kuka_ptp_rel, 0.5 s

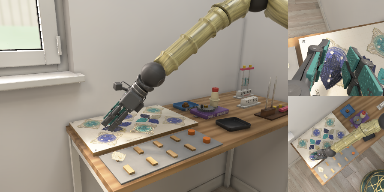R joints 127 19 38 100 79 18 59, 881 6 87, 56 36 -75, 54 -84 0, 35. Torso joints 511. Base. Camera 388 571 390, 51 -82 -27, -85 -53 0

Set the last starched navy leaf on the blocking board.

PTP_REL {A1 -13.09, A2 11.20, A3 16.97, A4 -8.89, A5 27.01, A6 9.10, A7 -52.94}
GRIP(31.8)
SET_torso({t1 -1.6})
